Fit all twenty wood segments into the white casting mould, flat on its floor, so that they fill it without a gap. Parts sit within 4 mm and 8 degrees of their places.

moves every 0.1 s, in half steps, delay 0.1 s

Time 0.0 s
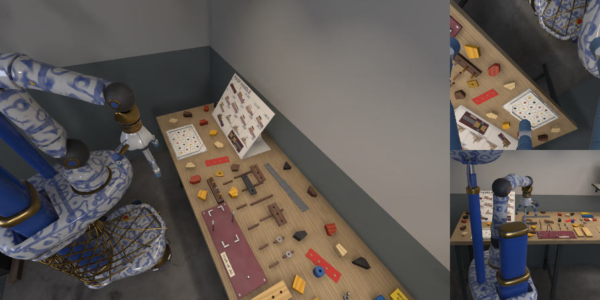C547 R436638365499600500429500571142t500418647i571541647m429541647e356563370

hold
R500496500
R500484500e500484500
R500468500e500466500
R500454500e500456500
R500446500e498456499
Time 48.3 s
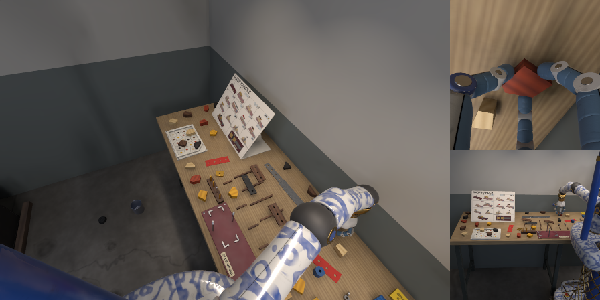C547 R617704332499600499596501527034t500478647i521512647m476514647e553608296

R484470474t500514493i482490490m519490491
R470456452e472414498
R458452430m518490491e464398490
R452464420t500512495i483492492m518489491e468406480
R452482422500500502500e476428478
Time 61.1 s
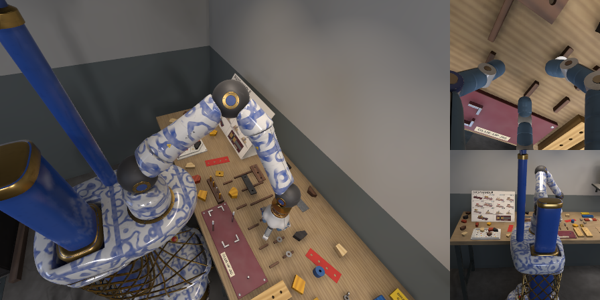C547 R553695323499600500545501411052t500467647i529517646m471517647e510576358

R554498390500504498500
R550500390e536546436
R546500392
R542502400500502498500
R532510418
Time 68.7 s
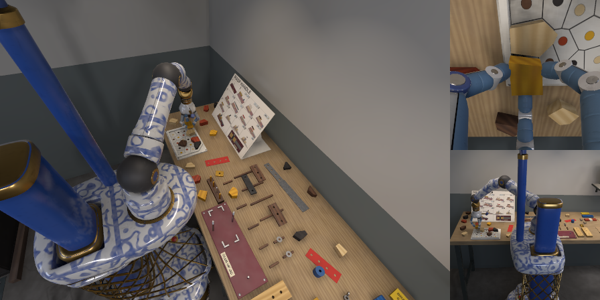C547 R455695482499600499400499508037t500474646i524514646m478513646e455587414

R500510500
R498514500
R498516500t501507498i490493495m505497498
R500516500
R500516500
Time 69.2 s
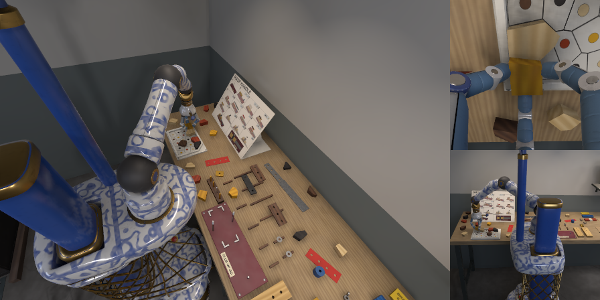C547 R455699482499600499400499508036t500474646i524514646m478512646e455590415

R500514500
R500508500
hold
hold
R500500500498500500500t500506498i493495497m504498498
R500502500t500502499i498498499m501499499
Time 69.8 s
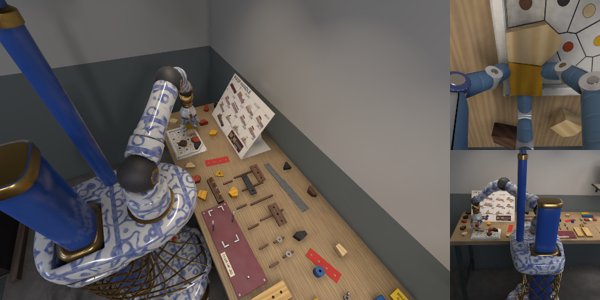C547 R455702482499600499400499508036t500474646i524514646m478512646e455591416

Rt500499500i501500500m499500500
Rt500498500i501500500m499501500
R500498500t500498500i501501500m498501500
R500494500t500498500i502501500m498502500
R500486500t500495500i504502500m495503500
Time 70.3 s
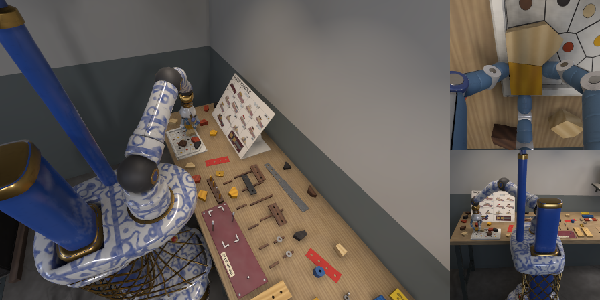C547 R455702482499600498400499508041t500472647i526515646m476513646e455592416

R502482496
R502482486500508498500m497502501
R504486474500520498500
R506490450500538500500t500499500
R510494426500554500500i500500501
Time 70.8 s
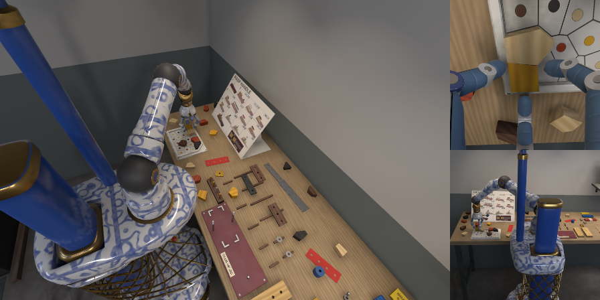C547 R455698478500600499402500519051t500467647i529517646m471516647e455584413

R512496410500566500500m500501500
R512498402500572500500
R514500400500574500500
R514500400498574500500
R512498400498574500500e480458468
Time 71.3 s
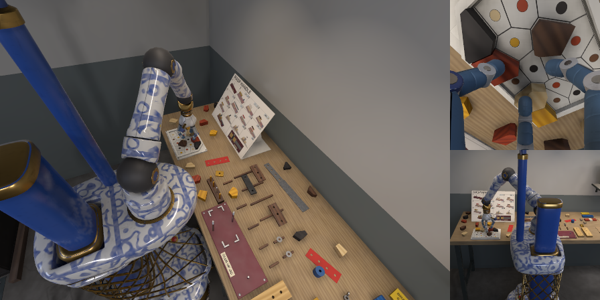C547 R458697456499600500428499569051t500466647i529517647m471517647e452571405

R512498400498574500500e482462470
R512500400498572500500e490466470
R514500402498572500500e498472472
R514500404498572500500e502474472
R512500410498566502500e506478474
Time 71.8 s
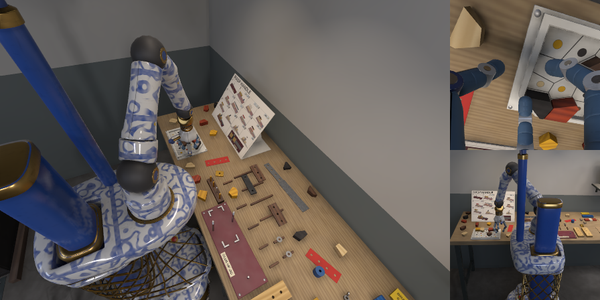C547 R462697426500600500495500600051t500466647i529517647m471517647e450559395

R510506428498552502500e510488484
R506512450498536500500e514498496
R504514474498520500500
R500512492
R500508498
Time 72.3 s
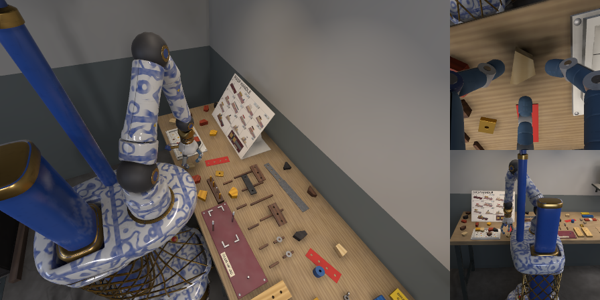C547 R464699412499600500531501595051t500466647i529517647m471517647e453558393

hold
hold
hold
R500510500t500505500i495497500m505497500
R500520500
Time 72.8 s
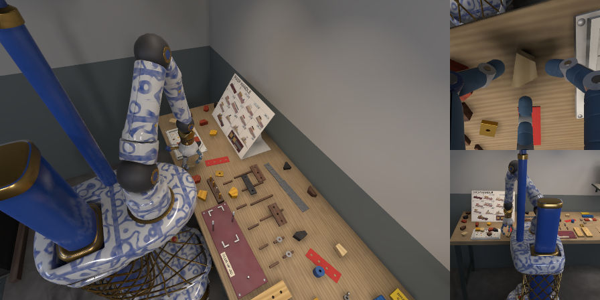C547 R464700412499600499531501595051t500466647i529517647m471517647e454559394

R500520500502500498500t500505500i495497500m505497500
R500514500t500505500i495497500m505497500
R500508500t500505500i495497500m505497500
Rt500505500i495497500m505497500
Rt500505500i495497500m505497500
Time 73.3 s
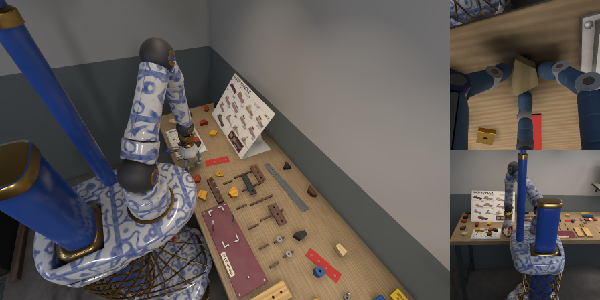C547 R464704412500600500531500595032t500476647i521512647m480512647e456562397

Rt500505500i495497500m505497500
Rt500501500i498499499m501499499
Rt500504498i494496497m505496497
R498496502t500506497i492495496m508495496
R496486508500492500500t500508496i491494495m509494495
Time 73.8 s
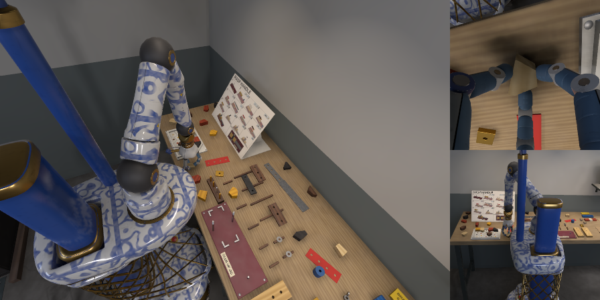C547 R464704412500600500531500595027t500477647i518511647m483510646e455562396

R494472518500480500500m508495496
R488460534500462500500t500508497i492493496
R484456550498446500500
R480470560498434500500
R478486564500428500500
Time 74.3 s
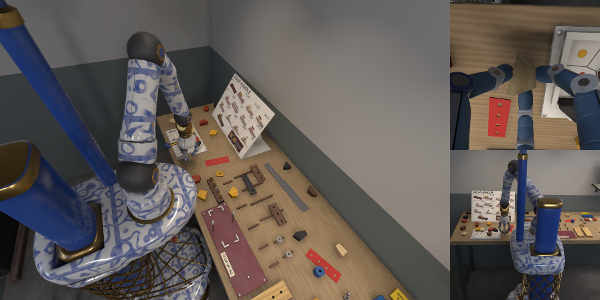C547 R461696421500600499499501600026t500477646i517511646m484510646e450558393

R476496568500426500500
R476500568500426500500i493493496m506494497
R476500568500426500500
R478500568502426500500
R478500566502428500500e504524522
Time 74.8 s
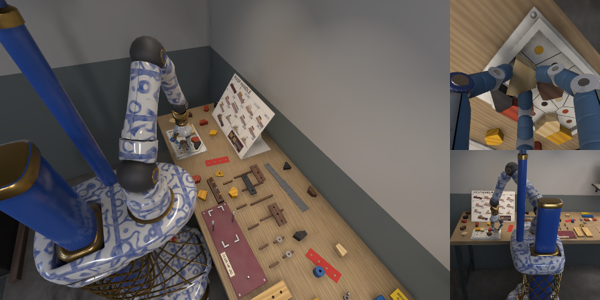C547 R454695439500600499435501576026t500477647i517510646m484510646e449562397

R476500566502428500500i494492496e504526524
R476500564502428500500e508528524
R478500562502432500500
R484502548502448500500
R488506534502464502500
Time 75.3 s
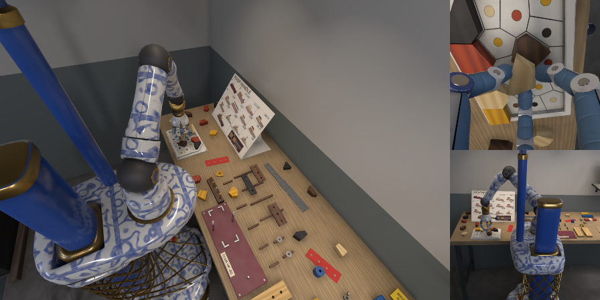C547 R448695456500600500402500520026t500477647i517510646m484510646e451569404

R494508516500480502500
R498506506
R500504500i495492497m505494498
hold
R500500500502500500500
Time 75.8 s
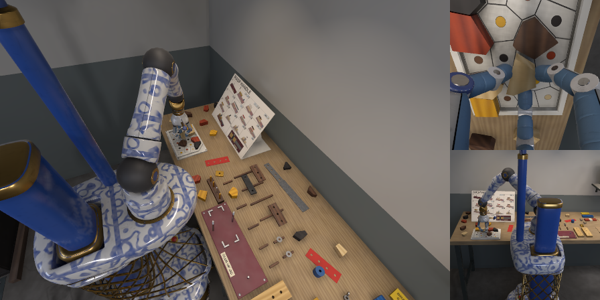C547 R447697460499600500400499508026t500476647i518509646m484510646e452573406

hold
hold
R498500498502494494500
R496504496502490492500
R496508496502492494500
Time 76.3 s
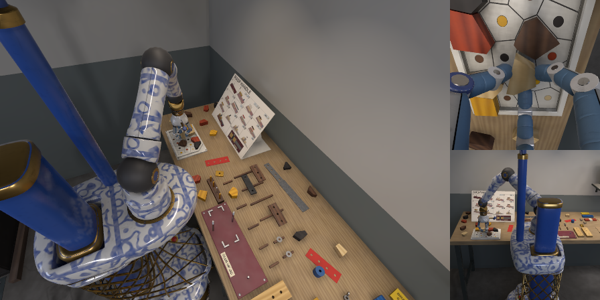C547 R447697459502600501400502504026t500476647i518509646m484509646e450572406

R500514498t500510496m504494497
R500514500
R500514500
R500514500
R500514500
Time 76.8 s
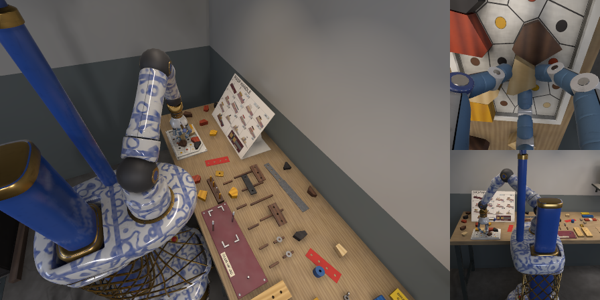C547 R447701459503600502400503502026t500476647i518509646m484509646e450574408

hold
hold
Rm503494498
hold
R500500500t500508497i496495498m502495499
R500502500498500500500t500503499i499498499m501499499
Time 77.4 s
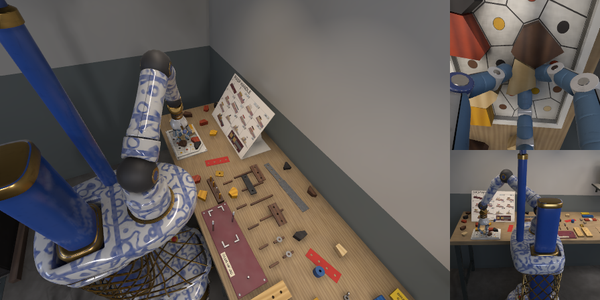C547 R447702459503600502400503503026t500476647i518509646m483509646e449575408

R500504500t500499500i501500500m500501500
Rt500499500i501500500m499501500
Rt500498500i502501500m498501500
R500498500t500498500i502501500m497501500
R500494500t500495500i506503500m494503500
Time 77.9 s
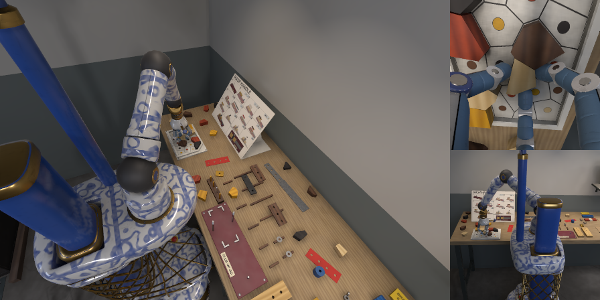C547 R447703459503600501400503502030t500474647i519511647m482511646e450576409

R500488500t500490500i510506500m489506500
R504482500t500489499i512507500m487507500
R516476504500498500500t500493499
R532474510498496502500
R560476520498496502500i502502500
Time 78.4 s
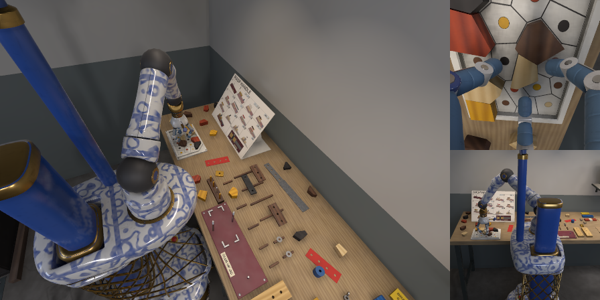C547 R449698460503600501400503501058t500462646i532518647m469518646e452573407

R586478530498496502500m499501500
R604486536500494504500
R614494538500492504500
R614500538500492502500e558544508
R606504536500494502500
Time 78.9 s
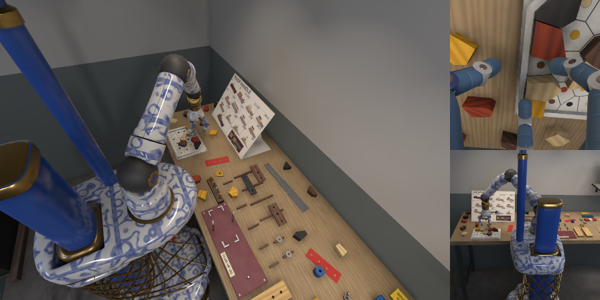C547 R474694469500600500400500496060t500462646i533519647m467519646e469581407

R582514528500496500500
R560524518500496500500
R530524510
R510520504
hold
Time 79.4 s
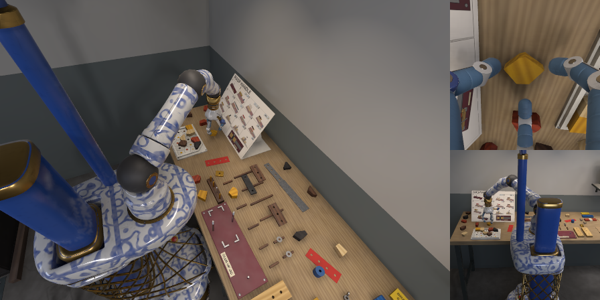C547 R491699475499600499400499492060t500462646i533519647m467519646e476591409

R498502500
hold
hold
R500512500t500502500i498498500m502499500
R500522500t500504500i496497500m504498500
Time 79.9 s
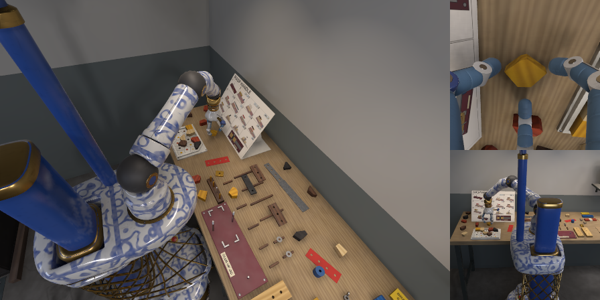C547 R491700475499600499400499492060t500462646i533519647m467519646e476591409

R500522500t500504500
R500514500t500504500i496498500m504498500
R500506500t500504500i496498500m504498500
R500502500t500504500i496498500m504497500
Rt500504500i496498500m504497500
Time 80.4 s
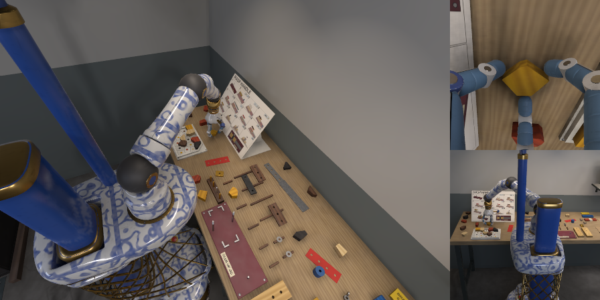C547 R491704475499600499400499492049t500468646i528516647m472516646e477594410

R500500500t500504500i496498500m504498500
Rt500504500i496498500m504498500
Rt500504500i496498500m504498500
R498496500500502498500t500501500i498499499m502499499
R494486498500510498500t500505498i492495497m508495497
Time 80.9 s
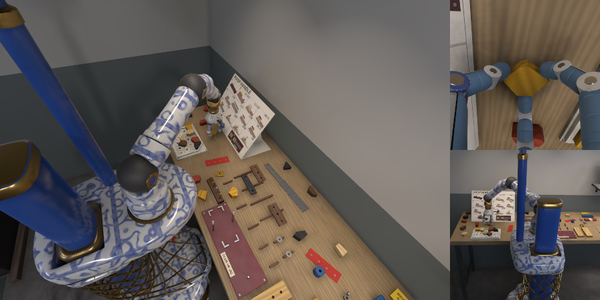C547 R490704475500600499400500493038t500473647i523513647m476514647e476594411

R490472498500522500500t500510496i486492493m514492493
R480460494500542500500t500513494i482490491m518490491
R470456492500562500500i483491492
R462468492500574500500t500512495m517490492
R460486492500580502500i483492493
